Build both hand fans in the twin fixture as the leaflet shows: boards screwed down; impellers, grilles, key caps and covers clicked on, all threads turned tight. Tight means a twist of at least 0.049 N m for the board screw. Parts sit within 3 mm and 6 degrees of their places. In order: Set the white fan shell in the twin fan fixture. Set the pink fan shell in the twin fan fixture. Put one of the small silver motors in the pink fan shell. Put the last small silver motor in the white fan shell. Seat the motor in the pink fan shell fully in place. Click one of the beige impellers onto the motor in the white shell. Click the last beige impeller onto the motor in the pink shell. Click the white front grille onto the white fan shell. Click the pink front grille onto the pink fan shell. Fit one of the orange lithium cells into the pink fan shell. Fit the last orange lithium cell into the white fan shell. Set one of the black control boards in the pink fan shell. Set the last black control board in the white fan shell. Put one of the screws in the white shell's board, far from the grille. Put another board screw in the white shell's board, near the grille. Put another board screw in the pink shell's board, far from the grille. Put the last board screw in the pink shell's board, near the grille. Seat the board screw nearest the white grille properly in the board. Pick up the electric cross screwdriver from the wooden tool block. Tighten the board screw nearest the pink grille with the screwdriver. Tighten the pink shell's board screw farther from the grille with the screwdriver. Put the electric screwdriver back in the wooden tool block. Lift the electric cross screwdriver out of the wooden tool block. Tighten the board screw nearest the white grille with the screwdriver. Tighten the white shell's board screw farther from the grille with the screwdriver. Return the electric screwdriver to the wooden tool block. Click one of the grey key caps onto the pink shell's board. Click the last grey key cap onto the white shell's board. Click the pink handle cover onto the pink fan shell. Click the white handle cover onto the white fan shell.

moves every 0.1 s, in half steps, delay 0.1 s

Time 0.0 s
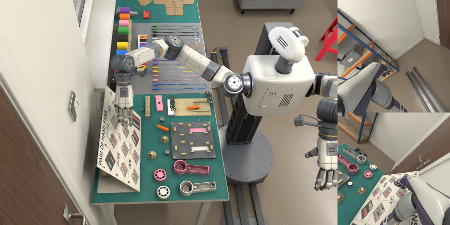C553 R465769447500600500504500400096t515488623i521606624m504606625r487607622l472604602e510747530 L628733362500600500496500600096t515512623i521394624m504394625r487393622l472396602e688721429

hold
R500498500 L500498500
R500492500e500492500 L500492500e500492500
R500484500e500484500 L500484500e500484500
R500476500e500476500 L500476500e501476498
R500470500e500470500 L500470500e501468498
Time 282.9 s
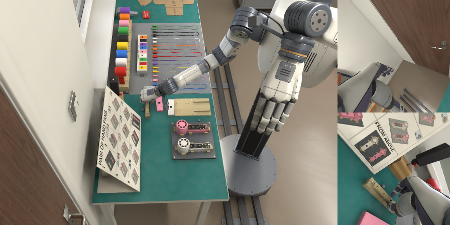C553 R480828510493594534400495494006t515532625i516562626m506544574r490541566l479539559e577762536 L562648361500600500542500591096t515512623i521394624m504394625r487393622l472396602e646636393

hold
hold
hold
R500500497
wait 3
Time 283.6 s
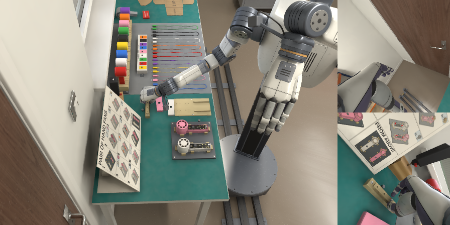C553 R480828509493594534400495494006t515532625i516562626m506544574r490541566l479539559e577763536 L562648361500600500542500591096t515512623i521394624m504394625r487393622l472396602e646636393

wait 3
Rt499506500i500495500
hold
Rt500507500i501494500
Rt501501499i501494500
Ri501494500
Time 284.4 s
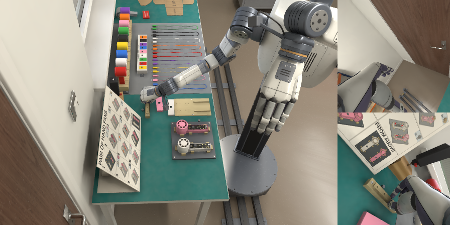C553 R480828509493594534400495494000t514535625i516557626m506544574r490541566l479539559e577763536 L562648361500600500542500591096t515512623i521394624m504394625r487393622l472396602e646636393

R499502502t500505499i500498499
Ri500499499m500500499r500500499l500500499
Ri500500499
R502500501t501505499i500501499
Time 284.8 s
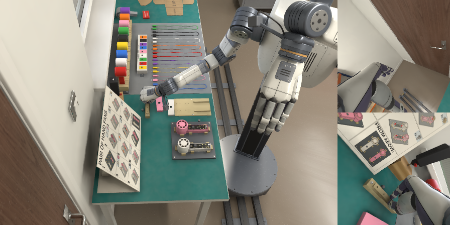C553 R480828509493594534400495494000t514536625i516554626m506544574r490541566l479539559e577763536 L562648361500600500542500591096t515512623i521394624m504394625r487393622l472396602e646636393

Ri500501499m500500499
Ri500501499r500500499
hold
R500500500
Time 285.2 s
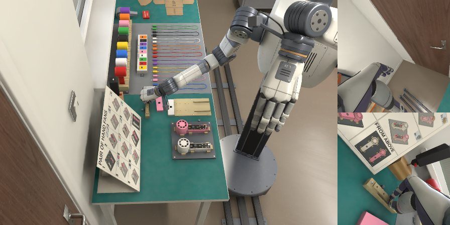C553 R480827509493594534400495494000t515536625i516554626m506544573r490540565l479539559e577763536 L562648361500600500542500591096t515512623i521394624m504394625r487393622l472396602e646636393

hold
hold
hold
hold
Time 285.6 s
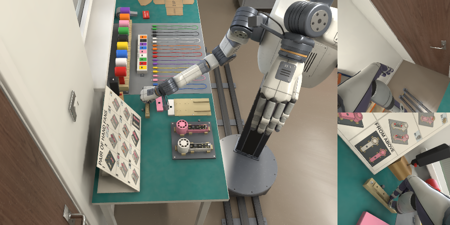C553 R480827509493594534400495494000t515537625i516554626m506544572r490540564l479539558e577763536 L562648361500600500542500591096t515512623i521394624m504394625r487393622l472396602e646636393

R500502500t500503499
Rt500501500
Rt500499500
Rt500497500i499504501
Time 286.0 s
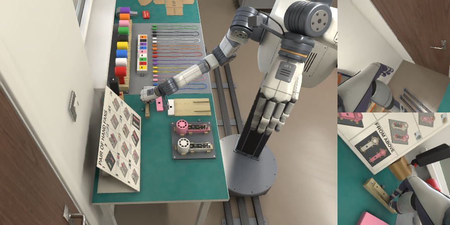C553 R480827509493594534400495494000t515536625i516554626m506544572r490540564l479539558e577763536 L562648361500600500542500591096t515512623i521394624m504394625r487393622l472396602e646636393

Rt500495500i499506501
Rt501494499i499511499m500500501r500500501
Rt500497499i499510498l500500501
Rt500501499
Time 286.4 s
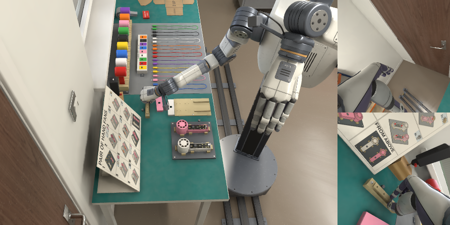C553 R480828509493594534400495494004t515531625i516557627m506544573r490540564l479539558e577763536 L562648361500600500542500591096t515512623i521394624m504394625r487393622l472396602e646636393

Ri500502500m500500501r500500501
Ri500498501
Rt500501500
hold
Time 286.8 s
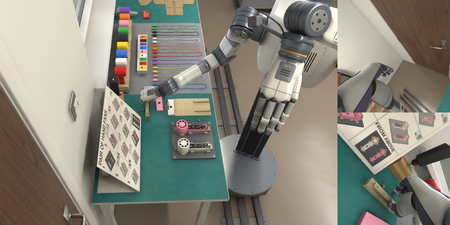C553 R480828509493594534400495494007t515532624i515563626m506544574r490540566l479539559e577763536 L562648361500600500542500591096t515512623i521394624m504394625r487393622l472396602e646636393

hold
hold
R500500503
hold
R501502506
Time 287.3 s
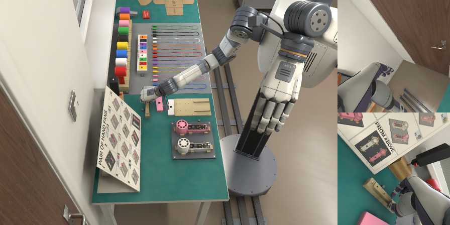C553 R480828510493594534400495494005t515532624i516561626m506544574r490540566l479539559e577763536 L562648361500600500542500591096t515512623i521394624m504394625r487393622l472396602e646636393

hold
hold
hold
R500500503
hold
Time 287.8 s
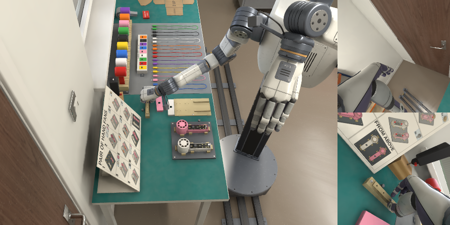C553 R480828510493594534400495494005t515532624i516561626m506544574r490540566l479539559e577762537 L562648361500600500542500591096t515512623i521394624m504394625r487393622l472396602e646636393

hold
hold
R500500497
hold
hold
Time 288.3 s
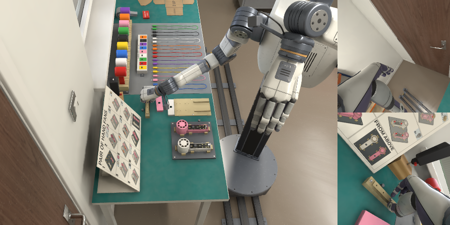C553 R480828510493594534400495494005t515532624i516561626m506544574r490540566l479539559e577762537 L562648361500600500542500591096t515512623i521394624m504394625r487393622l472396602e646636393

hold
Rt500505500i500494500
hold
Ri501494500
Rt500501499
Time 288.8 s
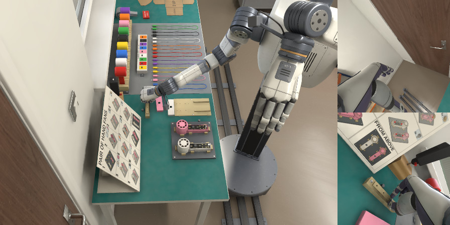C553 R480828510493594534400495494000t515535625i516557626m506544574r490540566l479539559e577762537 L562648361500600500542500591096t515512623i521394624m504394625r487393622l472396602e646636393

Rt500501499i500497499m500500499
Rr500500499l500500499
hold
R500500500m500500499
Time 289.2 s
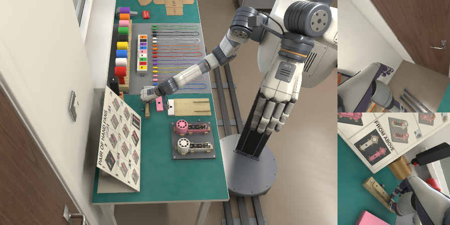C553 R480828510493594534400495494000t515535624i516556626m506544573r490540565l479539559e577762537 L562648361500600500542500591096t515512623i521394624m504394625r487393622l472396602e646636393

hold
hold
hold
hold
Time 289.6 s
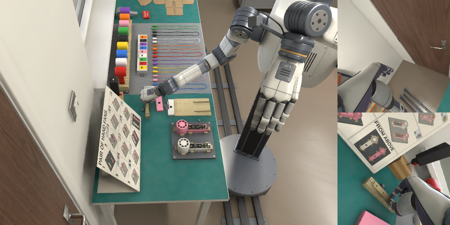C553 R480828510493594534400495494000t515535624i516556626m506544573r490540565l479539559e577762537 L562648361500600500542500591096t515512623i521394624m504394625r487393622l472396602e646636393

R500498500
hold
hold
hold
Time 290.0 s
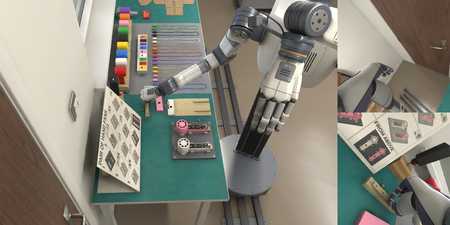C553 R480827510493594534400495494000t515536624i516556626m506544573r490540565l479539559e577762537 L562648361500600500542500591096t515512623i521394624m504394625r487393622l472396602e646636393

hold
hold
R501500498
hold
Re496498505
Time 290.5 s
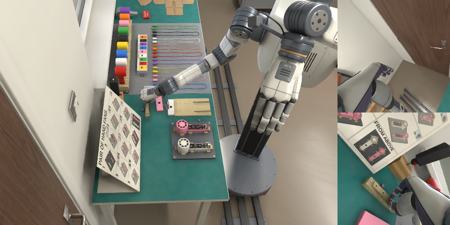C553 R480827510493594534400495494000t515536624i516555626m506544572r490540565l479539559e577762537 L562648361500600500542500591096t515512623i521394624m504394625r487393622l472396602e646636393

R500500497
Re490492512
R500500497
R501500498
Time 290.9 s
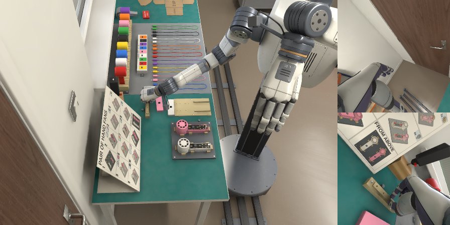C553 R480827510493594534400495494000t515535624i516555626m506544572r490540565l479539559e576762538 L562648361500600500542500591096t515512623i521394624m504394625r487393622l472396602e646636393

R501500498
hold
hold
hold
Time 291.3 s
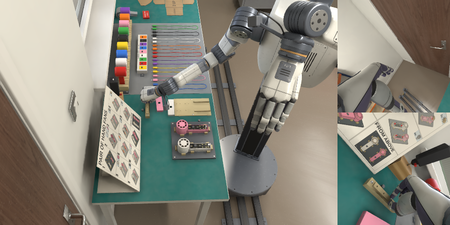C553 R480827510493594534400495494000t515535624i516555626m506544572r490540565l479539559e576761538 L562648361500600500542500591096t515512623i521394624m504394625r487393622l472396602e646636393

R500498500
hold
R500496500
R500496500
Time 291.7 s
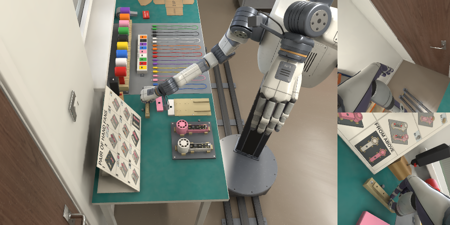C553 R480827510493594534400495494000t515535624i516555626m506544572r490540565l479539559e576761538 L562648361500600500542500591096t515512623i521394624m504394625r487393622l472396602e646636393

R500494500
R500494500
R500492500
R500494500
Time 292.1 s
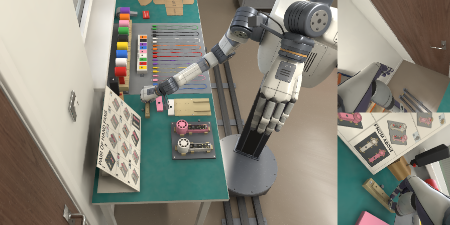C553 R480826509493594534400495494000t515535624i516555626m506544572r490540565l479539559e576761539 L562648361500600500542500591096t515512623i521394624m504394625r487393622l472396602e646636393

hold
Rt501501500
hold
hold
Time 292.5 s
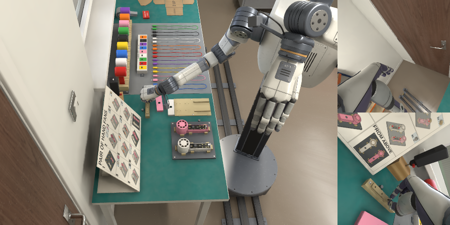C553 R480825509493594534400495494000t515535624i516555626m506544572r490540565l479539559e576761539 L562648361500600500542500591096t515512623i521394624m504394625r487393622l472396602e646636393

R500480500498494499500t500502500
R500454500497486497500
R503422500495470496500
R513408493494456495500e483426597
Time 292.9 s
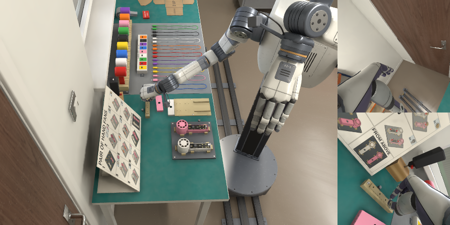C553 R480821509493594533401496490000t515536624i516555626m506544572r490540565l479539559e575759542 L561648361500600500542500591096t515512623i521394624m504394625r487393622l472396602e646636393

R540420473492444494500e492418599
R566448453494440492500e501424581
R586476439495442493500e512440559
R594492432495446496500e513452541
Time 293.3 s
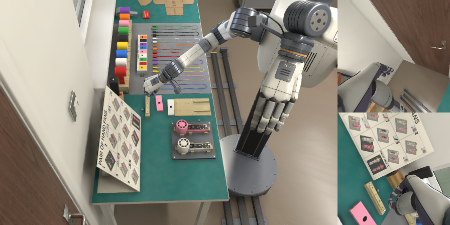C553 R487806505486596526410498457000t515536624i516555626m506544572r490540565l479539559e574745559 L562648362500600500542500591096t515512623i521394624m504394625r487393622l472396602e646636393

R597500429496448499500e508460532
R597502429496448499500e500466526
R595502431498448499500
R594502432500448500500
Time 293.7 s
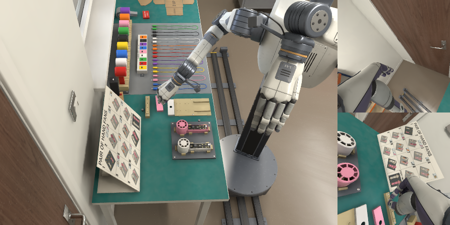C553 R505805490479596517432498427000t515536624i516555626m506544572r490540565l479539559e576737567 L562648361500600500542500591096t515512623i521394624m504394625r487393622l472396602e646636393

R595502431500446503500
R592502431500446503500
R590512434502446504500
R581526439503444505500
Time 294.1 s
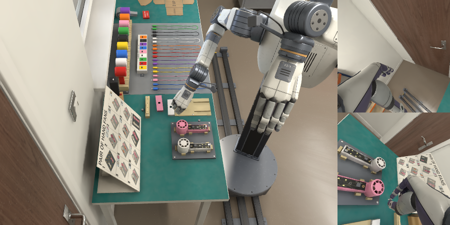C553 R524806477473596509462498407000t515536624i516555626m506544572r490540565l479539559e573734568 L562648361500600500542500591096t515512623i521394624m504394625r487393622l472396602e646636393

R556556460503446505500
R528578482503452505500
R505574497502468504500
R500552500500484503500
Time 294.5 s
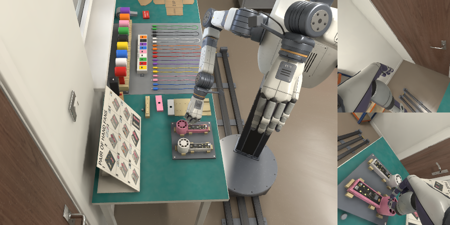C553 R536815468467594500498500400000t515536624i516555626m506544572r490540565l479539559e562735566 L562648361500600500542500591096t515512623i521394624m504394625r487393622l472396602e646636393

R500526500
R500510500
hold
hold
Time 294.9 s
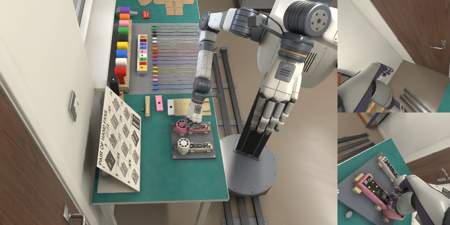C553 R536822467466594498505500400000t515536624i516555626m506544572r490540565l479539559e559736564 L562648361500600500542500591096t515512623i521394624m504394625r487393622l472396602e646636393

hold
R500502503
R499502504
R499502504
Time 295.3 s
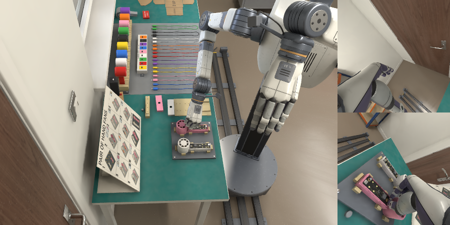C553 R536822468466594498505500400000t515536624i516555626m506544572r490540565l479539559e559736564 L561648361500600500542500591096t515512623i521394624m504394625r487393622l472396602e646636393

R499502502
hold
R500502500
hold
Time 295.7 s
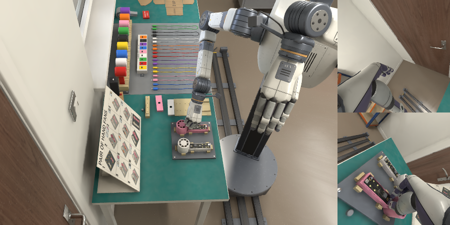C553 R536823468466594498505500400000t515536624i516555626m506544572r490540565l479539559e559736564 L562648361500600500542500591096t515512623i521394624m504394625r487393622l472396602e646636393

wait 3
R501500498
R501502498
hold
hold
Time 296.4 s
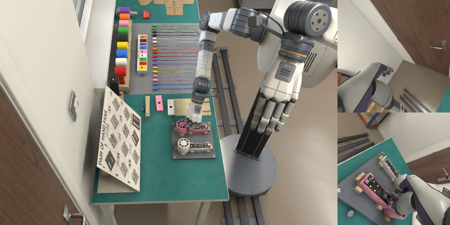C553 R536823468466594498505500400000t515536624i516555626m506544572r490540565l479539559e559736564 L562648361500600500542500591096t515512623i521394624m504394625r487393622l472396602e646636393

hold
R499502502
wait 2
R500502500
hold
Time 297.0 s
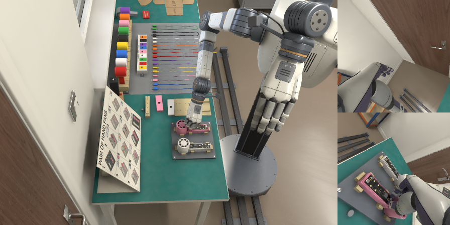C553 R536823468466594498505500400000t515536624i516555626m506544572r490540565l479539559e559736564 L562648361500600500542500591096t515512623i521394624m504394625r487393622l472396602e646636393

hold
hold
hold
hold
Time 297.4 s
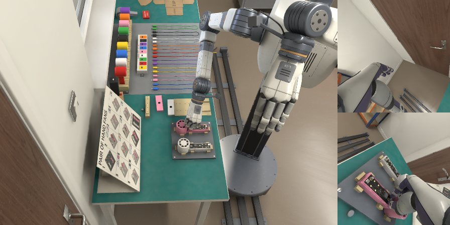C553 R536823468466594498505500400000t515536624i516556626m506544572r490540565l479539559e559737563 L562648361500600500542500591096t515512623i521394624m504394625r487393622l472396602e646636393

hold
R500502500
hold
hold
hold
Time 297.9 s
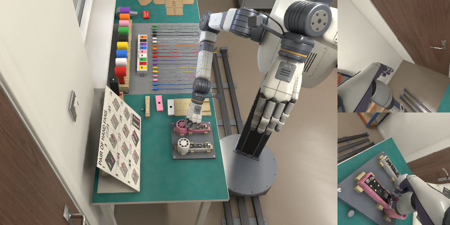C553 R536824468466594498505500400000t515536624i516556626m506544572r490540565l479539559e560737563 L562648361500600500542500591096t515512623i521394624m504394625r487393622l472396602e646636393

Ri500499500
Rt500499500i500499500
Rt500498500i500502500
Rt500495500i499505500
hold
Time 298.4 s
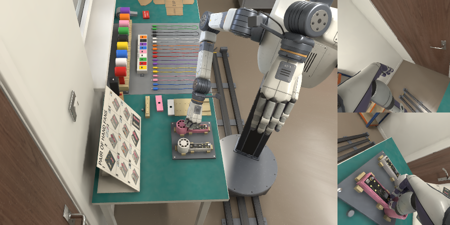C553 R536824468466594498505500400000t515536624i516556626m506544572r490540565l479539559e560737563 L562648361500600500542500591096t515512623i521394624m504394625r487393622l472396602e646636393

hold
Rt500495501
Rt500495501i499505501
Rt500494501i499506501
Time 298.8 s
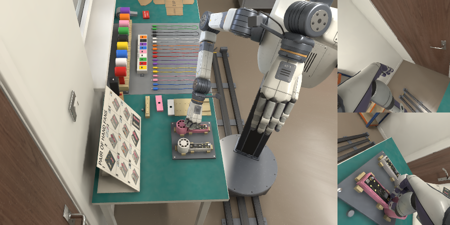C553 R536824468466594498505500400000t515535623i516557625m506544572r490540565l479539559e560737563 L562648361500600500542500591096t515512623i521394624m504394625r487393622l472396602e646636393

R500500500t500493501
R502498501i499507501
R502494501t500493502i499507501
R500494500t500501501i499506501
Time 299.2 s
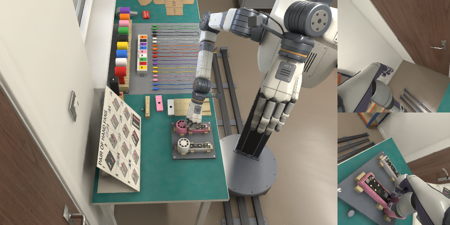C553 R536823468466594498505500400006t515530624i516559625m506544572r490540565l479539559e560737564 L562648361500600500542500591096t515512623i521394624m504394625r487393622l472396602e646636393

Rt500504500
Ri500499500m500500501r500500501l500500501
Ri500497499
hold
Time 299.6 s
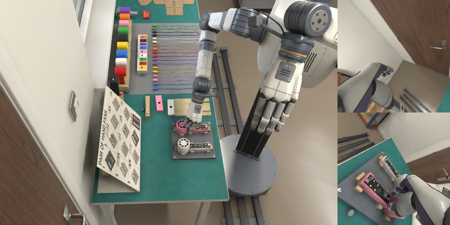C553 R536823468466594498505500400007t515532625i515563626m506544573r490540565l478539559e560736564 L562648361500600500542500591096t515512623i521394624m504394625r487393622l472396602e646636393

R500496500m500500501
R500480500
R499462494
R500452469
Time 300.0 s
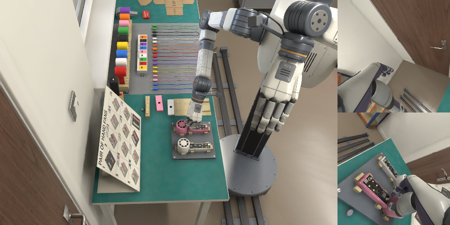C553 R536820468466594498505500400005t515533625i515561625m506544574r490540566l478539559e559735564 L562648361500600500542500591096t515512623i521394624m504394625r487393622l472396602e646636393

R501456439498500499500
R501472410
R501490395497500500500
R502508393
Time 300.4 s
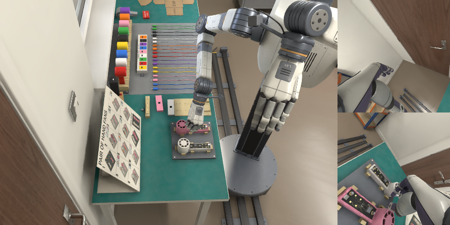C553 R536813455466594497505499400005t515533625i515561625m506544574r490540566l478539559e555739560 L562647362500600500542500591096t515512623i521394624m504394625r487393622l472396602e646636393

R503518407497500500500
R502530440
R501538477
R501528498
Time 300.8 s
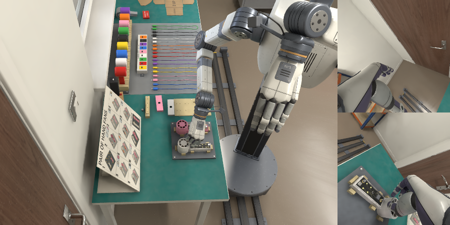C553 R537817439466594496505498400005t515533625i515561625m506544574r490540566l478539559e554752546 L562648361500600500542500591096t515512623i521394624m504394625r487393622l472396602e646636393

R500512503
hold
hold
hold
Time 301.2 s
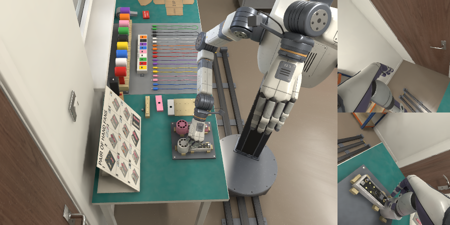C553 R537820440466594496505498400005t515533625i515561625m506544574r490540566l478539559e555753545 L562648362500600500542500591096t515512623i521394624m504394625r487393622l472396602e646636393

hold
hold
R502508501
R502518501498500499500
R502520501
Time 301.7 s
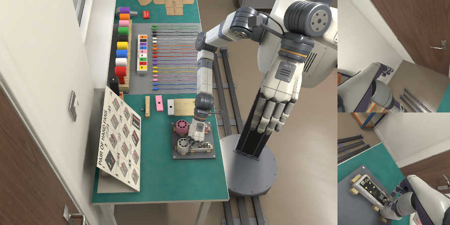C553 R537820440466594496505498400005t515533625i515561625m506544574r490540566l478539559e555753545 L562648361500600500542500591096t515512623i521394624m504394625r487393622l472396602e646636393

R500516500
hold
R500504500
Rt501499500
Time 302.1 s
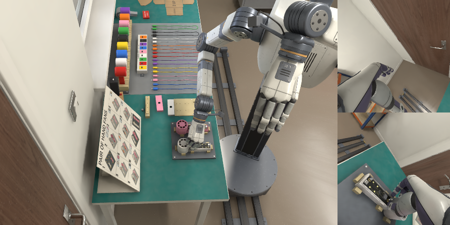C553 R537823440466594495505497400005t514533624i515561625m506544574r490540566l478539559e556754544 L562648361500600500542500591096t515512623i521394624m504394625r487393622l472396602e646636393

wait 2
Rt500504500i500496500
hold
Rt500505500
Rt500505500i500496500
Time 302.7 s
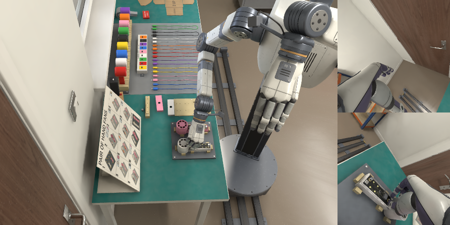C553 R537824440466594495505497400000t515536624i516558625m506544574r490540566l478539559e556754544 L562648361500600500542500591096t515512623i521394624m504394625r487393622l472396602e646636393

Ri500496500
Rt500500499i500499500
Rm500500499r500500499l501500499
hold
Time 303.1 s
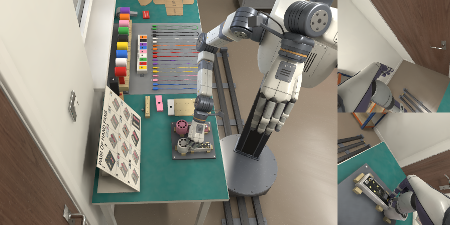C553 R537824440466594495505497400000t515537624i516557626m506544574r490540566l478539559e556754544 L562648361500600500542500591096t515512623i521394624m504394625r487393622l472396602e646636393

Rt500502500i500499499
Rm500500499
hold
Rt501502500
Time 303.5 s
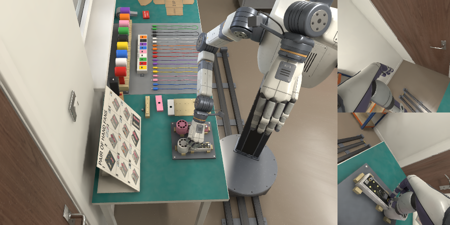C553 R537824440466594495505497400000t515537624i516557625m507544573r491540565l479539559e556754544 L562648361500600500542500591096t515512623i521394624m504394625r487393622l472396602e646636393

hold
hold
R500498500
hold
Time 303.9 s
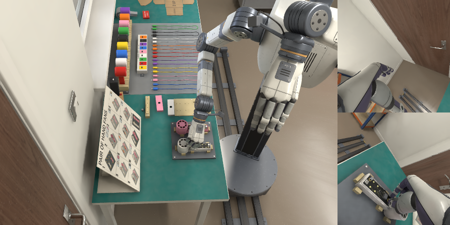C553 R537824440466594495505497400000t515538625i516557625m507544573r491540565l479539559e556754544 L562648361500600500542500591096t515512623i521394624m504394625r487393622l472396602e646636393

R500498500
R502498501t500501499
R502498504
R503498505
